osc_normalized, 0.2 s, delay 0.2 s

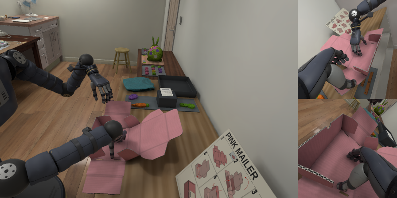R 589 -34 796, 1 2 -100, 3 100 2, 83, tips 16 -3 124, 21 96 126, 4 96 125, -13 96 122, -27 96 107. L 496 166 935, 13 -22 -97, -69 68 -25, 62, tips 15 -8 124, 21 -85 125, 4 -85 125, -12 -86 122, -28 -89 109. Base. Camera 670 -665 1428, 8 86 -50, 100 -4 8

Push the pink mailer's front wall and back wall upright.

[0.000, 0.000, 0.000, 0.000, 0.000, 0.000, -0.71, 0.000, 0.000, 0.000, 0.000, 0.000, 0.000, 0.000, 0.000, 0.000, 0.000, 0.000, 0.000, 0.000, 0.000, 0.000, 0.000, -0.182, -0.108, 0.094, 0.097, 0.174, -0.45, 0.000, 0.009, 0.000, 0.000, -0.010, 0.000, 0.000, -0.010, 0.000, 0.000, -0.008, 0.000, 0.000, 0.000, 0.000, 0.000, 0.000, 0.000]
